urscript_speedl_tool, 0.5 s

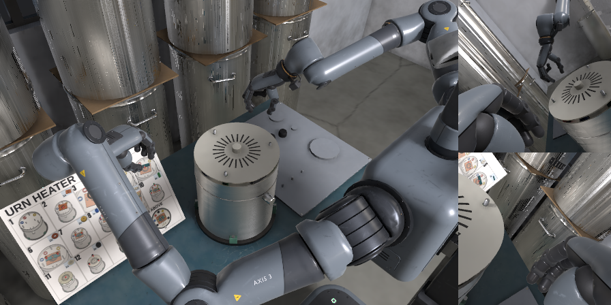R 97 712 907, -1 100 -1, -95 0 32, 40, tips 16 19 123, 26 75 125, 6 75 125, -13 41 67. L -196 618 598, 18 94 30, -49 35 -80, 20, tips 17 -29 123, 25 -65 125, 6 -65 124, -14 -66 121. Base. Camera 991, 0 70 71, 100 0 0

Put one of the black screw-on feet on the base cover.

speedl(in_tool([-0.158, -0.015, 0.173, 0.00, 0.00, 0.00]), a=5) # right
rq_move(150) # right
set_thumb([0.000, 0.000, 0.000]) # right
set_index([0.000, 0.000, 0.000]) # right
set_middle([0.000, 0.000, 0.000]) # right
set_ring([0.000, 0.000, 0.000]) # right
speedl(in_tool([0.000, 0.000, 0.000, 0.00, 0.00, 0.00]), a=5) # left
rq_move(202) # left
set_thumb([0.000, 0.000, 0.000]) # left
set_index([0.000, 0.000, 0.000]) # left
set_middle([0.000, 0.000, 0.000]) # left
set_ring([0.000, 0.000, 0.000]) # left
set_base([0.000, 0.000, 0.000])
